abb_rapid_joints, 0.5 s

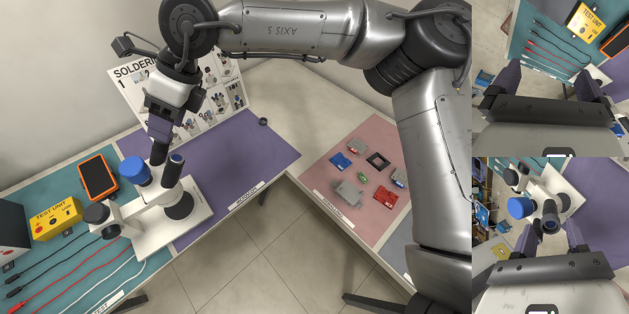R joints 112 28 -94 97 -54 68 12, 491 -6 309, -8 50 -86, 79 -49 -36, 52. L joints 104 73 -86 101 97 -106 63, 460 459 254, 0 0 -100, 56 -83 0, 94. Torso joints 223. Base. Camera 222 -28 575, 48 -22 -85, -42 -91 0
T_ROB_R: MoveAbsJ [112.0,28.1,-94.1,96.9,-54.0,68.1,12.2], vmax, fine, tool0;
T_ROB_R: g_MoveTo 51.6;
T_ROB_L: MoveAbsJ [103.9,73.3,-86.2,101.3,97.5,-106.0,63.4], vmax, fine, tool0;
T_ROB_L: g_MoveTo 94.0;
Set_torso [222.7];
Set_base [0.0,0.0,0.0];

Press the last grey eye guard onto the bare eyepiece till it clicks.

T_ROB_R: MoveAbsJ [112.5,30.2,-94.1,95.4,-53.7,71.8,9.9], vmax, fine, tool0;
T_ROB_R: g_MoveTo 54.6;
T_ROB_L: MoveAbsJ [103.8,73.3,-86.2,101.4,97.5,-106.0,63.4], vmax, fine, tool0;
Set_base [0.1,0.0,0.0];
